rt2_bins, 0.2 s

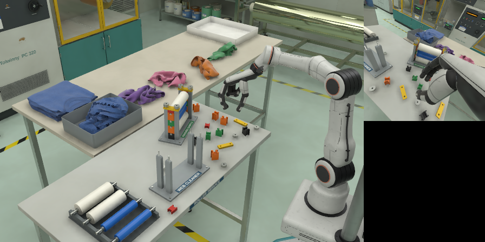R 576 -136 183, -5 31 -95, 99 13 -1, 42, tips 22 33 177, 34 96 178, 9 96 178, -14 57 94, -30 55 85. Base. Camera -39 1300 1103, 44 -71 -54, -85 -53 0

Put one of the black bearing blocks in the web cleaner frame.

0 142 139 115 139 130 132 185 128 133 128 128 127 128 128 127 128 128 128 127 129 128 128 128 128 128
